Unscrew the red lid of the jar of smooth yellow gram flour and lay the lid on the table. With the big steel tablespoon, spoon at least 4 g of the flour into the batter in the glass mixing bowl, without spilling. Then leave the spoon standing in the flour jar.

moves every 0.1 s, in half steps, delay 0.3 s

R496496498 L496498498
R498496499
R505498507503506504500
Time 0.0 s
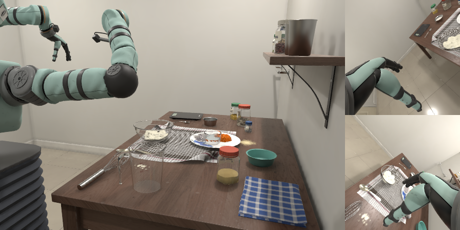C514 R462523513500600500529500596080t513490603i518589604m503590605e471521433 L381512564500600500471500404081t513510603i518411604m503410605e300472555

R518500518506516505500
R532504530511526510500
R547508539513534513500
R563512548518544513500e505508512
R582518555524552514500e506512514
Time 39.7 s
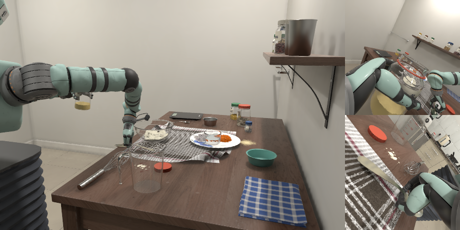C514 R456612547500600500483500401000t515533590i516542591m506538553e462529509 L390562604573525436433504426073t513509603i517420605m503426607e288562565

R496496498500498500500
R496496498500494500500
R495494497500488500500
R493494496500482500500
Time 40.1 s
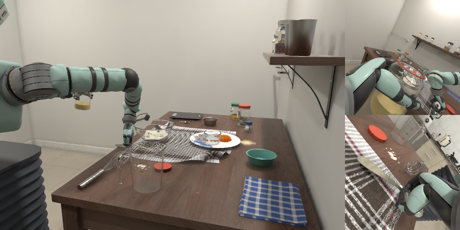C514 R455612547500600500483500401000t515533590i516542591m506538553e462529509 L390562604573525436433504426073t513509603i517420605m503426607e288562565

R491494496500474500500
R488492496500468500500 Lt502457501
R487492498501464498500
R486492497501458498500
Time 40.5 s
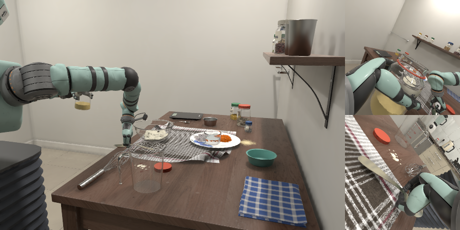C514 R455611547499600500495500400000t515533590i516542591m506538553e461528510 L390562604573525436433504426073t513509603i517420605m503426607e288562565

R486492497500456500500
R485494499500456500500
R485494499500454500500
R487494500498454499500
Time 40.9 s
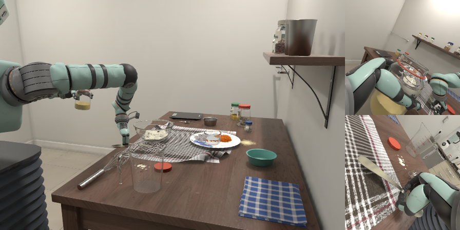C514 R452611547500600500520500402000t515533590i516542591m506538553e460525512 L390562604573525436433504426073t512509603i517420605m503426607e288562565

R486496502498454499500
R487496504500454500500
R488496505500456500500
R490496506500456500500
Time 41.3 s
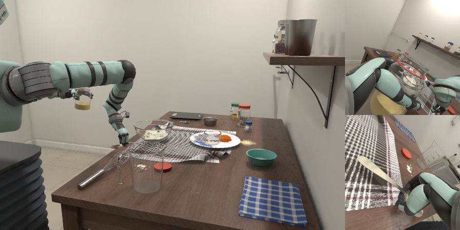C514 R449610547500600500557500418000t515533590i516542591m506538553e458522514 L390562604573525436433504426073t512509603i517420605m503426607e288562565

R493496510500454500500
R495496515502454501500
R496496516502456501500
R499496520500454500500
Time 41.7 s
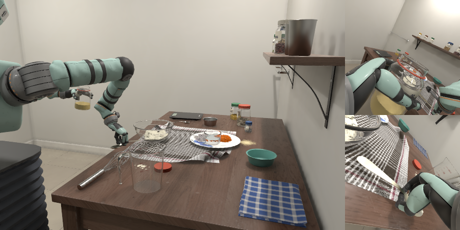C514 R447610548500600499579500439000t515533590i516542591m506538553e457519515 L390562604573525436433504426073t512509603i517420605m503426607e288562565

R500496522501454498500
R501496525501456498500 Lt501457501
R502496528500454500500
R504496527502454501500
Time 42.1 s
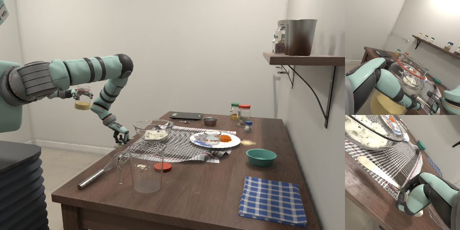C514 R447610553500600499597500476000t515533590i516542591m506538553e456516516 L390562604573525436433504426073t512509603i517420605m503426607e288562565

R504496522502454501500
R505496521500454500500
R504498518500456500500
R501498516502456501500
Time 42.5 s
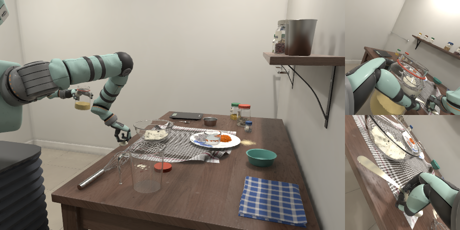C514 R447610559500600499600500507000t515533590i516542591m506538553e456514515 L390562604573525436433504426073t511509603i517420605m503426607e288562565

R501498512502454501500
R501498507502454501500
R500498504502454501500
R498500504500454500500
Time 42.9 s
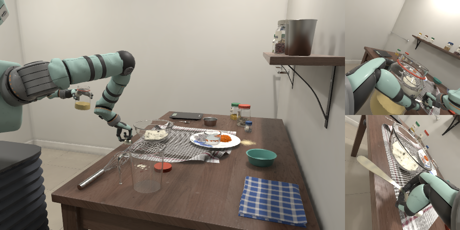C514 R449611564500600499589501545000t515533590i516542591m506538553e458513513 L390562604573525436433504426073t511509603i517420605m503426607e288562565

R498502504500456500500
R499502502502458501500
R498502499502460501500e521516472
R498502499502464501500
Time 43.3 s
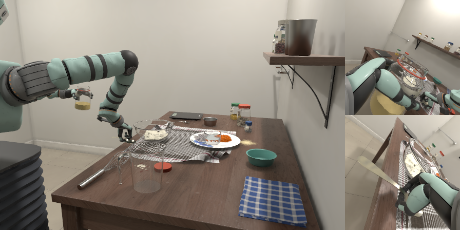C514 R449611566500600499567501574000t515533590i516542591m506538553e462512508 L390562604573525436433504426073t511509603i517420605m503426607e288562565

R500504500502472501500e516522477
R500506500500478500500
R499508497500484500500
R496510498500490500500 L496496498
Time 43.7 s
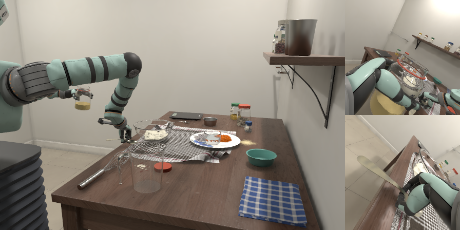C514 R449613566500600499545500589000t515533590i516542591m506538553e466514502 L390562604573525436433504426073t511509603i517420605m503426607e288562565

R498508499e504522496
R499506497502498501500e506524492
R497504496e505520494
R497504496e501518498 Lt504457501
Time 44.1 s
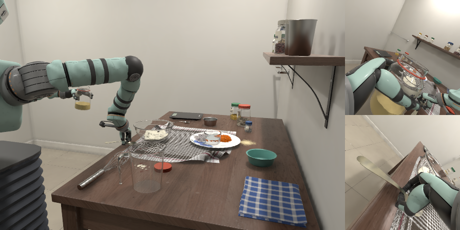C514 R449616567500600499533501594000t515533590i516542591m506538553e467517500 L390562604573525436433504426073t511509603i517420605m503426607e288562565

Re500512500
R498498499
hold
hold
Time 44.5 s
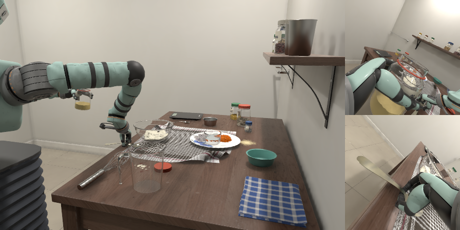C514 R449617566500600500533500595000t515533590i516542591m506538553e469522498 L390561604573525436433504426073t511509603i517420605m503426607e288562565

hold
hold
Rt501503498i501497498m500500501
Rt500495500i499507500m500498503
Rt499486502i497519501m500499508
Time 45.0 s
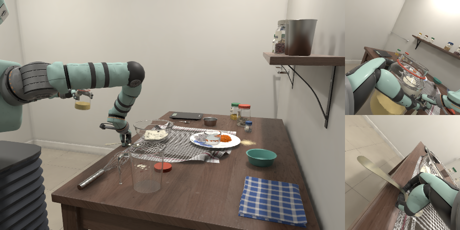C514 R449618566500600500533500595000t515533590i516542591m506538553e469522497 L390562604573525436433504426073t512509603i517420605m503426607e288562565

Rt499482501i497522501m500500507
Rt499487501i497519500m500500505
Rt499491500i498511499m499500504
Rt499497499i499506498
Rt500498499
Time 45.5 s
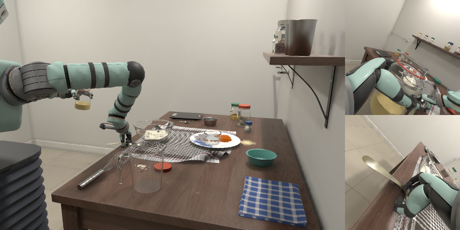C514 R449618566500600500533500595011t514523591i514557592m506537559e469522497 L390562604573525436433504426073t512509603i517420605m503426607e288562565

hold
Ri500498501
Ri500497501
Ri500496501
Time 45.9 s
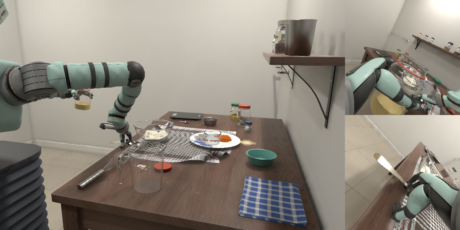C514 R449618566500600500533500595024t513515591i513568590m505537563e469522497 L390562604573525436433504426073t512509603i517420605m503426607e288562565

hold
Ri500498500
hold
hold
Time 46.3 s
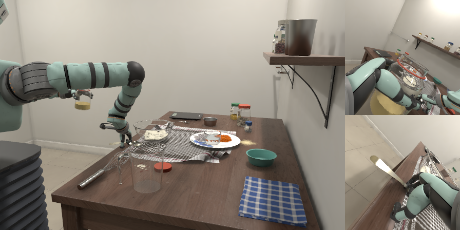C514 R449618566500600500533500595024t514514590i513566591m505537563e469522497 L390562604573525436433504426073t512509603i517420605m503426607e288562565

hold
hold
hold
hold
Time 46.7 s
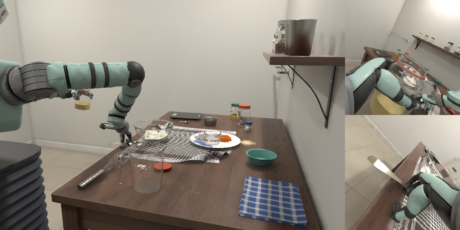C514 R449618566500600500533500595023t514515590i513564591m505537563e469522497 L390562604573525436433504426073t512509603i517420605m503426607e288562565

Rt500498500i500502500
Rt499493502i499509502
R497496496t499488508i499517509e500508500
Rt499489509i500513509e501508498
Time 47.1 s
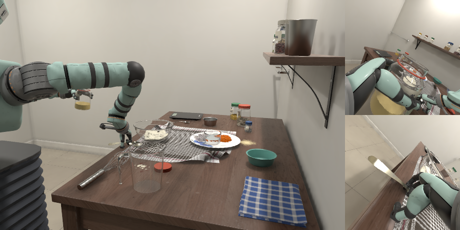C514 R449618566500600500533500595023t514515590i513564591m505537563e469522497 L390562604573525436433504426073t512509603i517420605m503426607e288562565

hold
Rt499497503i501507503
Rt499497501i500505501
Rt499496501i500505501
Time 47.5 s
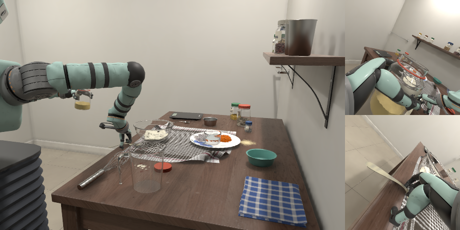C514 R449616566500600501533499594037t513505597i512573598m505537563e469522496 L390561604573525436433504426073t512509603i517420605m503426607e288562565

R500510496
R499508493i500506500
Rt500495500
R500506496
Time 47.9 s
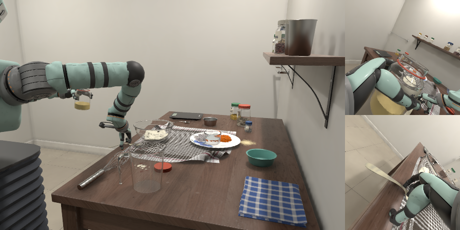C514 R448616566500600501533499594040t512503599i513576601m505537563e469522496 L390562604573525436433504426073t512509603i517420605m503426607e289562565

R499504493t501495500
R499502493
R498500495t501496500i501500500
Ri500499500
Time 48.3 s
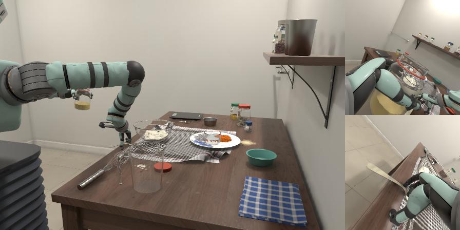C514 R448616566500600500533500595042t512503600i513580601m505537563e469522496 L390562604573524436433504426073t512509603i517420605m503426607e289562565

Ri500498500
Rt501498500i500497500
Rt501499500i500496500
hold
R497496496t501500499i500496499
R496490498t501501499
R493476501t500502500i500498500
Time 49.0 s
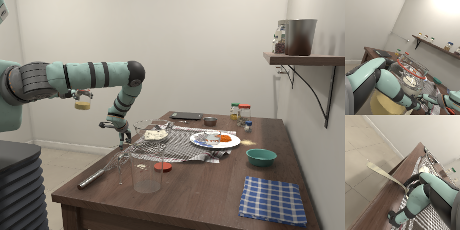C514 R448616565500600500533500595046t512499600i513580601m505537563e469522496 L390562604573525436433504426073t512509603i517420605m503426607e288562565

R488464501i499501500 Lt502457501
R480450499
R472442497i500501500
R474450498
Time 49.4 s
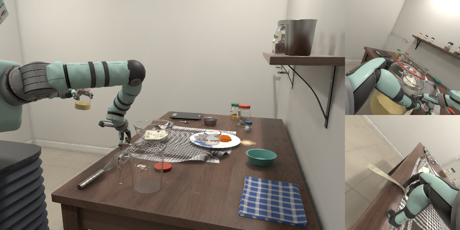C514 R448615566500600500533500595044t514500599i513576600m505537563e470520495 L390562604573525436433504426073t512509603i517420605m503426607e288562565

R481462497
R487478498
hold
hold
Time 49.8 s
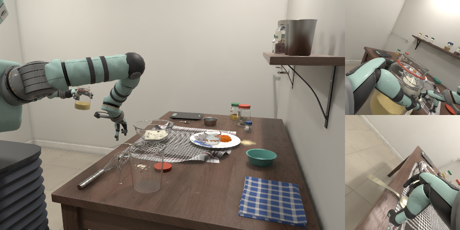C514 R443603566500600500533500595043t513501600i513577600m505537563e469514494 L390562604573525436433504426073t512509603i517420605m503426607e288562565

R499496497
R499496497
Ri500501501
Rt500498502i501503503m500500507
Rt500494503i502504504m499507523
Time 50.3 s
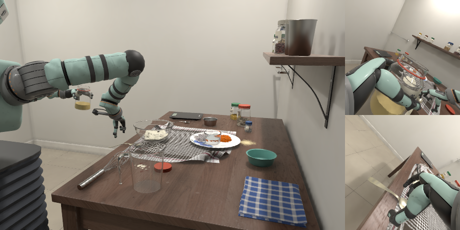C514 R442601566500600500533500595043t513501600i513577600m505537563e469512494 L390562604573525436433504426073t512509603i517420605m503426607e288562565

Rt501491504i504509504m499529539
Rt501492503i504509502m499548535
Rt501494501m499541521
Rt499497500m500530505
Rm500514499
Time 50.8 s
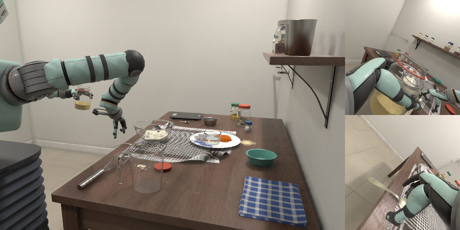C514 R442601566500600500533500595050t513497602i514581603m505538577e469512494 L390562604573525436433504426073t512509603i517420605m503426607e288562565

hold
Rt499504501i500492501m500496499
R496494500500502504500t500509501i500487501m500488500
R495494502502506514500t500515501i500486501m500488500
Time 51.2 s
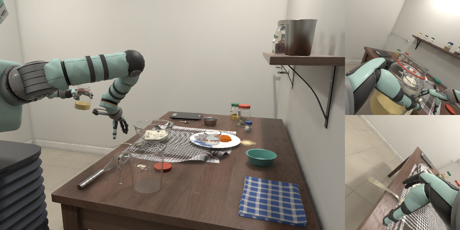C514 R442601566500600500533500595080t514490603i517589604m503585606e469512494 L390562604573525436433504426073t512509603i517420605m503426607e288562565

R494492504502510523500t500513500i500488500m500488500
R491490504502512532500t500511500i500488500m500488500
R487488507503516544500t500512500i500489500m500488500
R487488509503520551500t500507500i500495500m500493500
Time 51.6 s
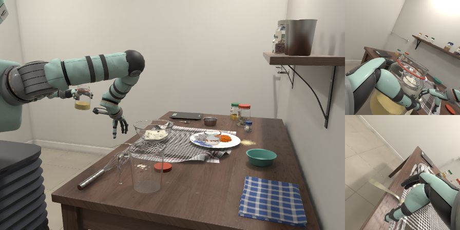C514 R441600566495600500535501594068t513498605i517577605m503579605e470513493 L390562604573525436433504426073t512509603i517420605m503426607e288562565

R486488511502522555500t500505500i500496500m500495500
R483490512499522555500t500504500m500497500
R481490511496524556500t500505499i500495499
R482490509496524556500t499500500i500499500
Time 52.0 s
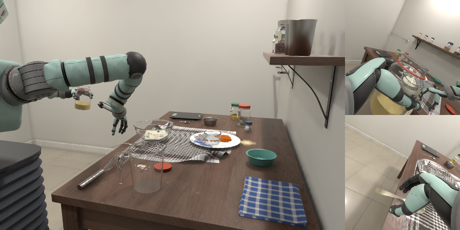C514 R439599568469595504543511590043t513510605i517565605m503567605e471514489 L390562604573525436433504426073t512509603i517420605m503426607e288562565

R482492509495526555500t500501500
R479492510491526554500
R478492509488526555500i500501500
R479494507486526554500
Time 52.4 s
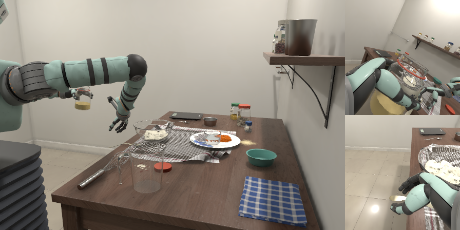C514 R434597571433574511549532581034t513516604i517562605m503564605e472516488 L390562604573525436433504426073t512509603i517420605m503426607e288562565

R478494504485526553500
R478494504483528552500
R477496506479528550500
R478498504477528546500
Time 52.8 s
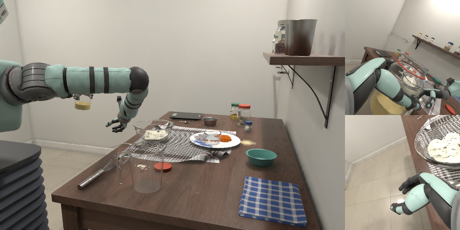C514 R430595574412542523545557568035t513515604i517563605m503563605e474528485 L390562604573525436433504426073t512509603i517420605m503426607e288562565

R479500503476530544500
R477502502473530540500
R479504498470530537500
R479506496469532531500
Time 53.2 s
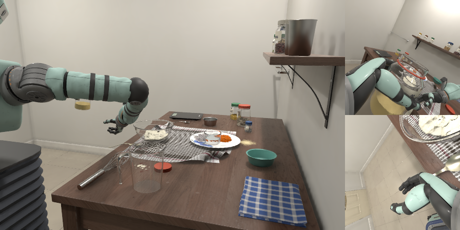C514 R425593577409508541528584547035t513515604i517563605m503563605e473536483 L390562604573525436433504426073t512509603i517420605m503426607e288562565

R481508493468536524500
R482512491467538517500
R484516487467540508500
R488518485469542500500
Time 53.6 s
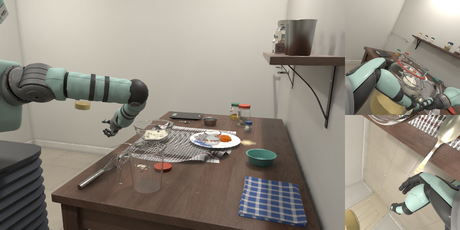C514 R421594577420495559512596525035t513515604i517563605m503563605e473536484 L390562604573525436433504426073t512509603i517420605m503426607e288562565

R493522483473546491500e462436575
R496526480478548482500
R498530477480548477500
R498532477486548470500
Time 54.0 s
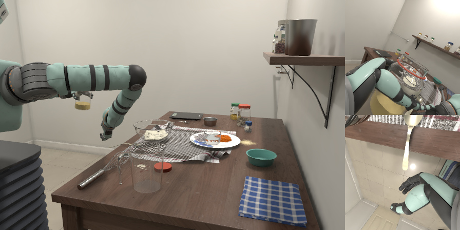C514 R418599576445506583504600495035t513515604i517563605m503563605e470523495 L390562604573525436433504426073t512509603i517420605m503426607e288562565

R499534475492548467500
R499536475499548466500
R498536477504546466500
R497534479507542468500
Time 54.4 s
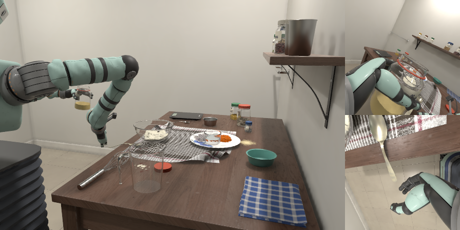C514 R420607572481524595514597478035t513515604i517563605m503563605e461517510 L390562604573525436433504426073t512509603i517420605m503426607e288562565

R498528481508534471500
R498522486507526477500
R496514489507518486500
R497508492504510491500
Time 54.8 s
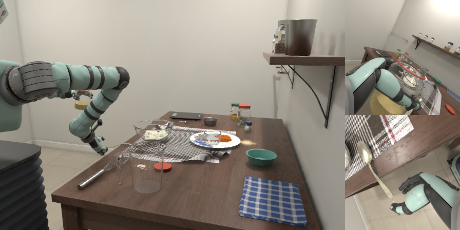C514 R422615567520522595529591472035t513515604i517563605m503563605e450530522 L390562604573525436433504426073t512509603i517420605m503426607e288562565

hold
hold
R502498505
R509498513
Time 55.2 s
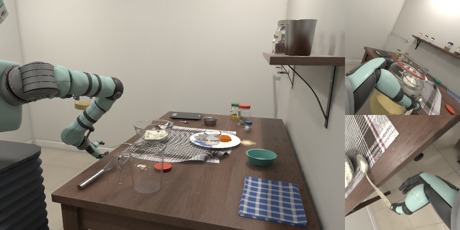C514 R422619564536515592537588472035t513515604i517563605m503563605e444540525 L390562604573525436433504426073t512509603i517420605m503426607e288562565

R517500524
R521500533
R520500535
R517500533e492494507
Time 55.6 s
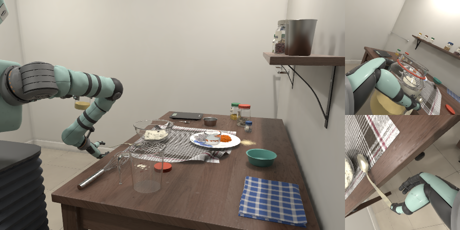C514 R423619566536514592537588471035t513515604i517563605m503563605e444540525 L390562604573525436433504426073t512509603i517420605m503426607e288562565

R512500529
R509500522
R506500514
R504498506
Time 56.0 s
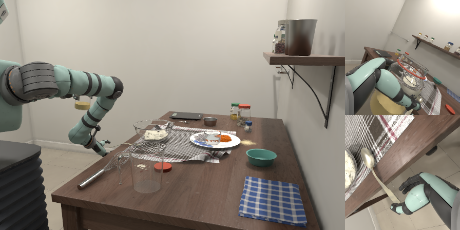C514 R428620574536514592537588472035t513515604i517563605m503563605e443538526 L390562604573525436433504426073t512509603i517420605m503426607e288562565

R501496503
R500496500
hold
hold
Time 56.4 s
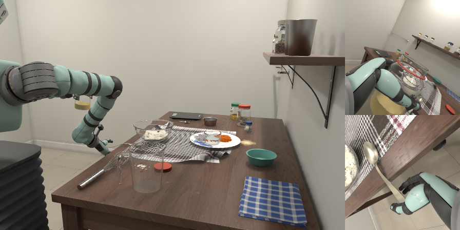C514 R430621578536514592537588471035t513515604i517563605m503563605e443538526 L390562604573525436433504426073t512509603i517420605m503426607e288562565

Rt500505500i500495500m500495500
hold
Ri500495500m500495500
Rt500504500i500495500m500495500
Rt500504500i500495500m500495500
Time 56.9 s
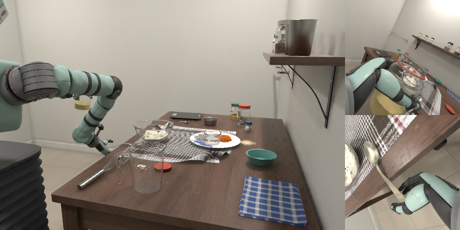C514 R430621578536514592537588471031t513517604i517561605m503561605e443538526 L390562604573525436433504426073t512509603i517420605m503426607e288562565

Rt500504500i500495500m500495500
Rt500504500i500495500m500495500
Rt500504500i500495500m500495500
Rt500504500i500495500m500495500
